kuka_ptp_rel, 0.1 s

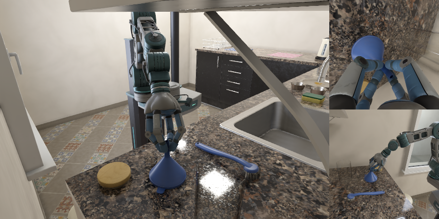R joints 86 -61 14 108 3 23 31, 526 -397 105, 49 -29 -82, 39 -77 51, 15, tips 0 -16 157, 16 0 157, 0 18 158, -15 0 157. Torso joints 594. Camera 927 -721 450, -71 57 -40, 63 77 -3

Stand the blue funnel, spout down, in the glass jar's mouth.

PTP_REL {A1 -0.10, A2 0.04, A3 -0.59, A4 -0.10, A5 0.12, A6 0.51, A7 0.84}
GRIP(0.5)
